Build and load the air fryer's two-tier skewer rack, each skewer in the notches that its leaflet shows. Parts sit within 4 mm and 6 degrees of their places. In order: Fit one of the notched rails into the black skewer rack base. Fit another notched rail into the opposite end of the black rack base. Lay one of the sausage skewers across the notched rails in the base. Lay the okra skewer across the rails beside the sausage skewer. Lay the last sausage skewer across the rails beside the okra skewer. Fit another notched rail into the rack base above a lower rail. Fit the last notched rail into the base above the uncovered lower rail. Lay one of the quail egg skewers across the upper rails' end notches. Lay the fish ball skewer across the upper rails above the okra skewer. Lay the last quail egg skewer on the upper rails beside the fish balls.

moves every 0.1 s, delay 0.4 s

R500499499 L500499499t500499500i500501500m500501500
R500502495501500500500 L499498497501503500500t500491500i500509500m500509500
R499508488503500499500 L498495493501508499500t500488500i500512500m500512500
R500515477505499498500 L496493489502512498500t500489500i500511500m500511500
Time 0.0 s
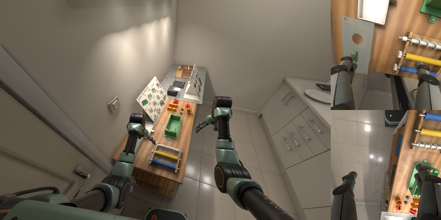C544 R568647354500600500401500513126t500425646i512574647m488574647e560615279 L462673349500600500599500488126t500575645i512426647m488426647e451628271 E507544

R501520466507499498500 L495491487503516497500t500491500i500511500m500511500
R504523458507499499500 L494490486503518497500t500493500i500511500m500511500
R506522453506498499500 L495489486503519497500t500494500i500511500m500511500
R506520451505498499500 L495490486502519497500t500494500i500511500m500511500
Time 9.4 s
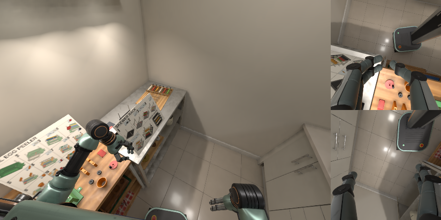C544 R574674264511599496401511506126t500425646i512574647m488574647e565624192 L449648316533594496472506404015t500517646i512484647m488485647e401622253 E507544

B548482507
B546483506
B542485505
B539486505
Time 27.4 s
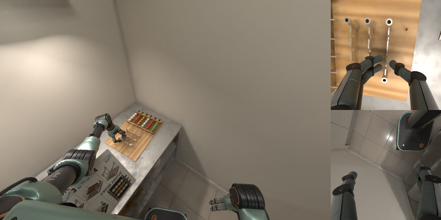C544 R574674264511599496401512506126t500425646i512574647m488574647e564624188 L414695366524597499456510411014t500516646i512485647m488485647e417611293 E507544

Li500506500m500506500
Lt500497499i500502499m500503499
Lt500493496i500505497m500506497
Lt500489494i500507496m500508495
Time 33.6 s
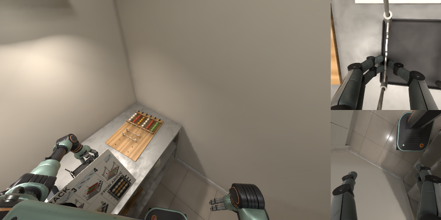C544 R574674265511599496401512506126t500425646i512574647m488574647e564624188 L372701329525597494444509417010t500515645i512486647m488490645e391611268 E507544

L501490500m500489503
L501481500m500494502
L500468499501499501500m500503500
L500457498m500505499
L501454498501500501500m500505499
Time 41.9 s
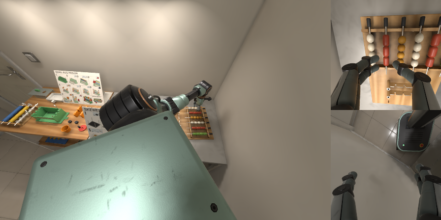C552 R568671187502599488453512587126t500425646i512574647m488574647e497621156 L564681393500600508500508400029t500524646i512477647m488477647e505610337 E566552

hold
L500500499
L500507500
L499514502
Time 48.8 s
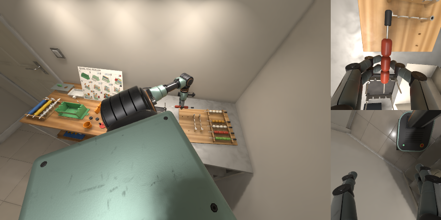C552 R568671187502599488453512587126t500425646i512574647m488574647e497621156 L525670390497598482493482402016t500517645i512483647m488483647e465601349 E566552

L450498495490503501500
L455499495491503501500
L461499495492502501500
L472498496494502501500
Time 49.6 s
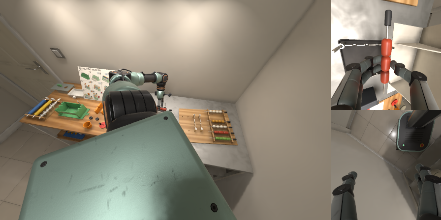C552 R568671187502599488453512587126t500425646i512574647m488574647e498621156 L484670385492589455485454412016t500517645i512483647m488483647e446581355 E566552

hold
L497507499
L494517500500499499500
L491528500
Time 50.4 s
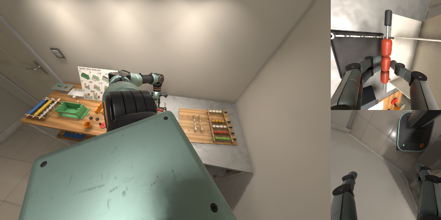C552 R568671187502599488453512587126t500425646i512574647m488574647e498621156 L479677386494588453485453413016t500517645i512483647m488483647e448588352 E566552

L501517499
L500508499
hold
hold
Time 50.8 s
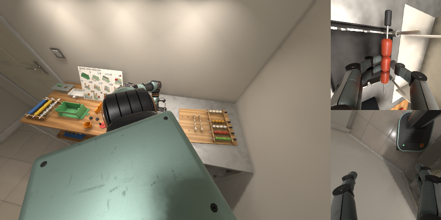C552 R568671187502599488453512587126t500425646i512574647m488574647e498621156 L478691386495588452485452413016t500517645i512483647m488483647e459600348 E566552

L499500500
L500501500
L500501499
Lt500491497i500507498m500507498
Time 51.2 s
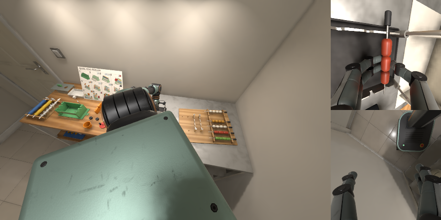C552 R568671187502599488453512587126t500425646i512574647m488574647e497621156 L478694386495588453485453413016t500517645i512483647m488483647e461602348 E566552

Lt500497499i500502499m500502499
Lt500501500i500499500m500499500
Lt500502500i500498500m500497500
Lt500503500i500496500m500496500
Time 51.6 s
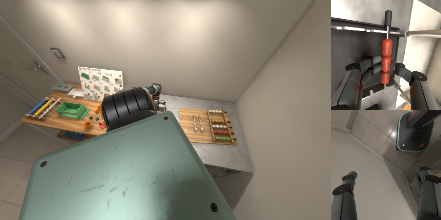C552 R568671187502599488453512587126t500425646i512574647m488574647e497621156 L478695386495588453485453413016t500517646i512484647m488484646e462602348 E566552

Li500497500m500497500
hold
hold
hold
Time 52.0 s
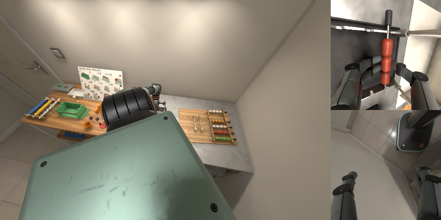C552 R568671187502599488453512587126t500425646i512574647m488574647e498621156 L478695386495588453485453413021t500520646i512482647m488482646e462602348 E566552

hold
L500497500
L500491503
L501482506
L500469505
L500457502
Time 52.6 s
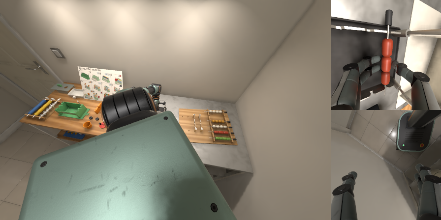C552 R568671187502599488453512587126t500425646i512574647m488574647e498621156 L478695386495588453485453413025t500521646i512480647m488480646e462602348 E566552

L504452497501500500500
L512453492502500499500t500502500i500498500m500498500
L528468485503499499500
L542483479504498499500
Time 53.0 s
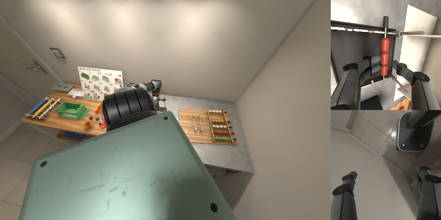C552 R568671187502599488453512587126t500425646i512574647m488574647e497621156 L478683388495588453485453413025t500521646i512480647m488480646e453594351 E566552

L549493477505498499500
L549497477506499500500
L550499477506499499500
L549500477506498499500
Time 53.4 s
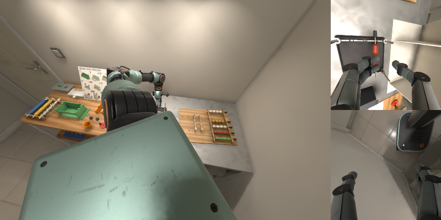C552 R568671187502599488453512587126t500425646i512574647m488574647e498621156 L492668382495591459486459410028t500523646i512478647m488478646e445578356 E566552

L549500476506498499500
L548499477507499499500
L548499477507499499500
L549499477506499499500
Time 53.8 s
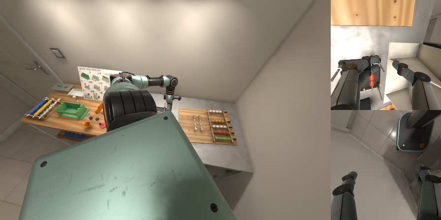C552 R568671187502599488453512587126t500425646i512574647m488574647e498621156 L511669374497594466487466407028t500523646i512478647m488478646e450590352 E566552

L549500477506499500500
L549500477507499500500
L548499476507499499500
L549499476507499499500
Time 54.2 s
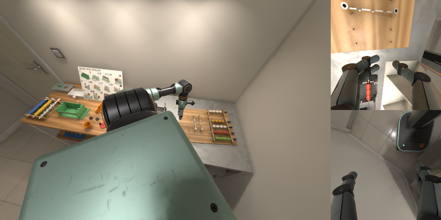C552 R568671187502599488453512587126t500425646i512574647m488574647e497621156 L535669363498597477489477403029t500523646i512478647m488478646e463608342 E566552

L547500477507499500500
L547500477507499500500
L548499477507499499500
L547499478507498499500
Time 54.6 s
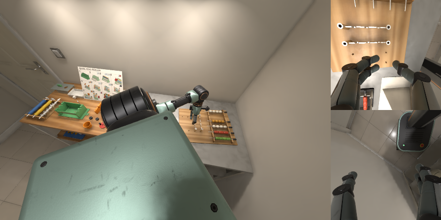C552 R568671187502599488453512587126t500425646i512574647m488574647e497621156 L557669354499599486490486401029t500523646i512478647m488478646e484621329 E566552

L547500478507498499500
L547501477507499499500
L548503477507499499500
L546506479506499499500
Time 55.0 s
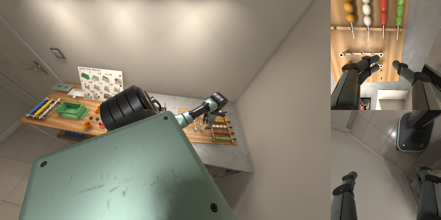C552 R568671187502599488453512587126t500425646i512574647m488574647e497621156 L576669346499600495492495400029t500523646i512478647m488478646e505623314 E566552

L539514482505499499500
L530521486505499499500
L516520492
L504514497
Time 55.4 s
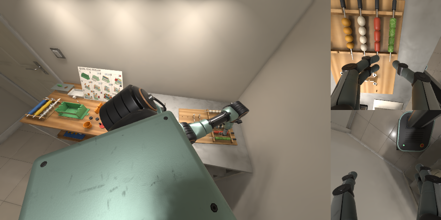C552 R568671187502599488453512587126t500425646i512574647m488574647e497621156 L597671337500600504494504400029t500523646i512478647m488478646e523617303 E566552

L499507500
L498502500
hold
hold
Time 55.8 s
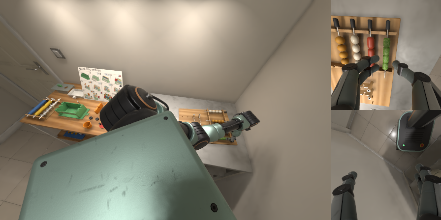C552 R567671187502599488453511587126t500425646i512574647m488574647e496621156 L605680333500600509495509401029t500523646i512478647m488478646e531612301 E566552

hold
hold
L498499501
hold
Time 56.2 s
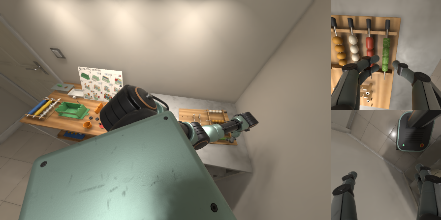C552 R568671187502599488453511587126t500425646i512574647m488574647e497621156 L606680333501600509495509401029t500523646i512478647m488478646e531612301 E566552

hold
hold
L498507502
L498516503500501500500
L498521503
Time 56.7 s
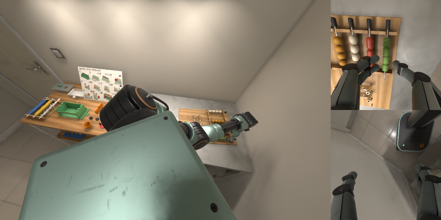C552 R568671187502599488453511587126t500425646i512574647m488574647e497621156 L605680333501600508495509400029t500523646i512478647m488478646e531612301 E566552

L498521503t500495500i500504500m500504500
L498518501t500494500i500505500m500505500
L499513500t500494500i500505500
L499507499t500494500i500505500m500505500
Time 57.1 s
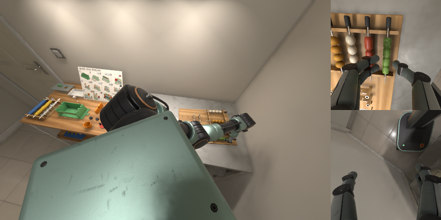C552 R568671187502599488453511587126t500425646i512574647m488574647e497621156 L605688334500600508494508401028t500523646i512478647m488478646e532611303 E566552

Lt500499500i500505500m500505500
Li500501500m500502500
Lt500494498i500503499m500502499
Lt500489496i500505498m500505498
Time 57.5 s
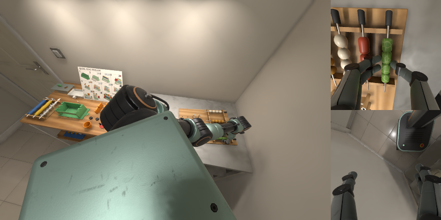C552 R568671187502599488453511587126t500425646i512574647m488574647e497621156 L605693334500600508494508401018t500518646i512483647m488483647e533609304 E566552

Lt500486495i500508497m500507497
L499497500
L498490501i500509497m500508497
L498481501
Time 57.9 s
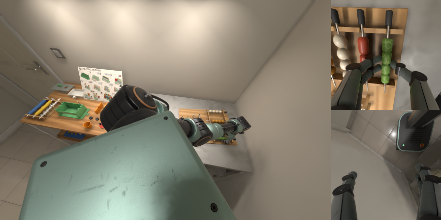C552 R568671187502599488453511587126t500425646i512574647m488574647e497621156 L605693334501600508494508401017t500517646i512484647m488484647e533609304 E566552

L498470500m500509497
L497461500
L489457504499500500500
L479459510498500501500
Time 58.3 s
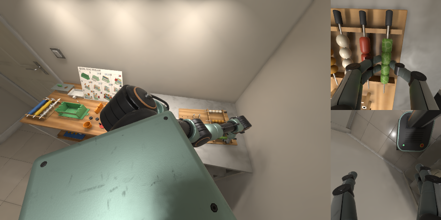C552 R568671187502599488453511587126t500425646i512574647m488574647e497621156 L605689335501600509494509401016t500516646i512484647m488483646e531610303 E566552

L466470517496501501500
L457484522495501501500
L451494525495501501500
L452499525494502501500
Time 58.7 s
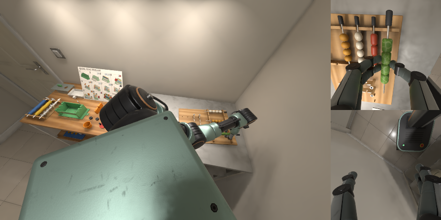C552 R568672187502599488453511587126t500425646i512574647m488574647e497621156 L600671337501600507494507400016t500516646i512484647m488484646e526615303 E566552

L451501525494502501500
L452500523495501501500
L451500523495501502500
L451500524494501501500
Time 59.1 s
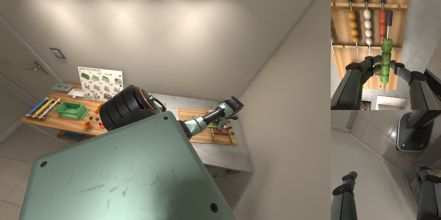C552 R568671187502599488453511587126t500425646i512574647m488574647e497621156 L581668346500600500492500400016t500516646i512484647m488484646e510622312 E566552

L452500524494501501500
L451500525494501501500
L452500524495501501500
L453500523495501500500
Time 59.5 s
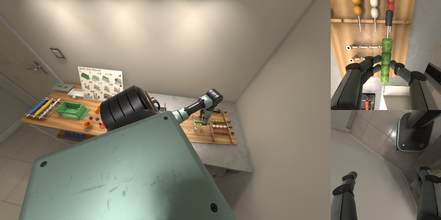C552 R568671187502599488453511587126t500425646i512574647m488574647e497621156 L557668358499600491490490401016t500516646i512484647m488484646e490622326 E566552

L453500523494501500500
L452500523494501501500
L451500523495502501500
L451500523495502501500
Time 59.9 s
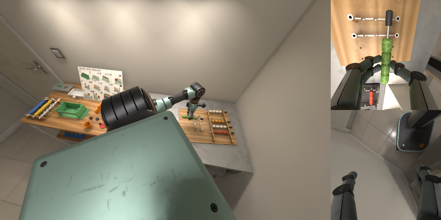C552 R568671187502599488453512587126t500425646i512574647m488574647e497621156 L536669368498598483488483402016t500516646i512484647m488483646e470612340 E566552

L453500522495501500500
L452500523495501501500
L453499523495501501500
L453499523494501501500
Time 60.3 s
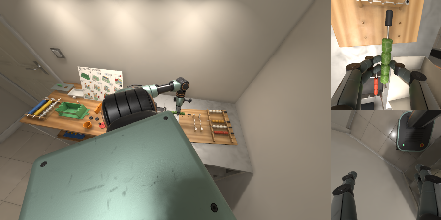C552 R568671187502599488453512587126t500425646i512574647m488574647e498621156 L518669377496597476486475404016t500516646i512484647m488483646e454597349 E566552

L457499521495501501500
L462500517496501501500
L470499513497501501500
L479499508
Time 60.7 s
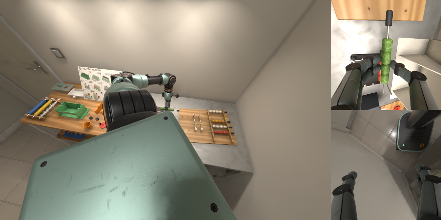C552 R568671187502599488453512587126t500425646i512574647m488574647e498621156 L497669388495594468485467407016t500516646i512484647m488483646e448583355 E566552

L491499503
L497499500500501500500
hold
hold
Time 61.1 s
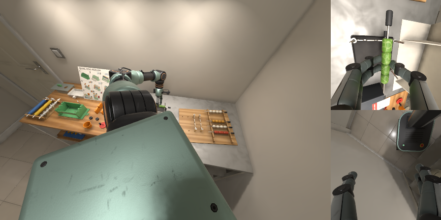C552 R568671187502599488453512587126t500425646i512574647m488574647e498621155 L484670394494593463484463409016t500516646i512484647m488483646e448581355 E566552

hold
hold
hold
L501499498
hold
